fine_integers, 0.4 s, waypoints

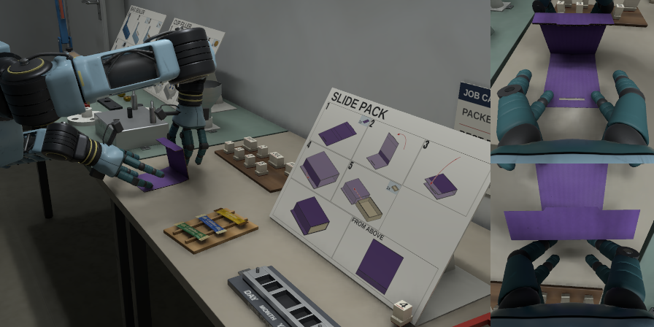R 508 -217 824, -11 5 -99, 42 91 0, 40, tips 18 -28 131, 19 28 131, -19 29 131, -19 -29 131. L 400 -167 809, 78 -35 -53, -41 -91 0, 112, tips 19 66 131, 19 -66 131, -19 -39 132, -19 39 132. Base. Camera -555 -1027 1337, 80 48 -37, 51 -86 0
50820,-21695,82427,-6481,-29479,-382,4034,1807,-2815,13098,1857,2839,13084,-1857,2899,13069,-1857,-2866,13084,40025,-16727,80945,25235,-5415,14081,11170,1857,6610,13105,1857,-6609,13104,-1857,-3853,13212,-1857,3918,13157,0,0,0

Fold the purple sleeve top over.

51098,-21783,79812,-6675,-30251,-170,3999,1848,-2745,13097,1857,2834,13140,-1857,2910,13091,-1857,-2874,13078,40281,-16734,80088,25316,-5412,14006,11170,1857,6611,13104,1857,-6610,13103,-1857,-3694,13220,-1857,3966,13211,5,-4,1
